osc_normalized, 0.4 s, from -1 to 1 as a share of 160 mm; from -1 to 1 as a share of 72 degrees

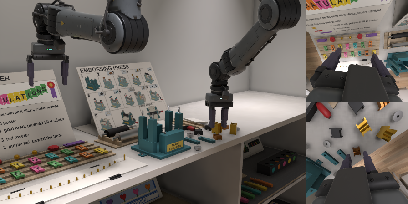R 129 -318 58, 0 0 -100, -50 -87 0, 39. L 400 246 253, 10 0 -99, -29 -96 -3, 94. Base. Camera -635 790 413, 70 -69 -20, -70 -71 1

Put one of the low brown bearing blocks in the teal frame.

[0.002, 0.004, -0.010, 0.001, 0.000, -0.002, 0.17, 0.000, 0.000, 0.000, 0.000, 0.000, 0.000, -1.00, 0.000, 0.000, 0.000]
